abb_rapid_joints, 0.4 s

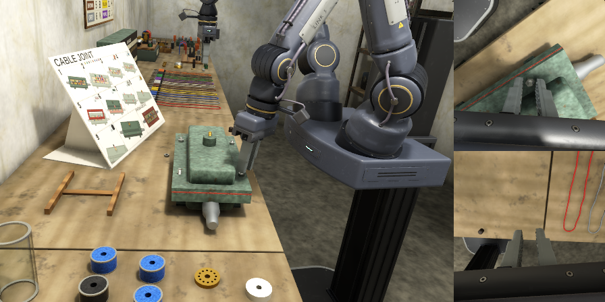R joints 7 13 -22 96 -14 63 -23, 391 -433 219, 0 0 -100, 0 -100 0, 18. L joints -40 36 -51 120 20 27 112, 413 217 98, 14 -2 -99, 72 69 9, 17. Torso joints 586. Base. Camera 655 908 427, -25 -89 -38, -97 24 9
T_ROB_R: MoveAbsJ [7.0,12.8,-22.5,95.9,-14.4,63.2,-22.9], vmax, fine, tool0;
T_ROB_R: g_MoveTo 17.6;
T_ROB_L: MoveAbsJ [-39.7,35.7,-50.7,120.4,19.7,26.7,112.0], vmax, fine, tool0;
T_ROB_L: g_MoveTo 17.4;
Set_torso [586.4];
Set_base [0.0,0.0,0.0];

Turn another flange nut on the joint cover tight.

T_ROB_L: MoveAbsJ [-43.9,40.8,-57.6,120.7,33.8,28.1,135.9], vmax, fine, tool0;
Set_base [0.0,-0.1,0.0];
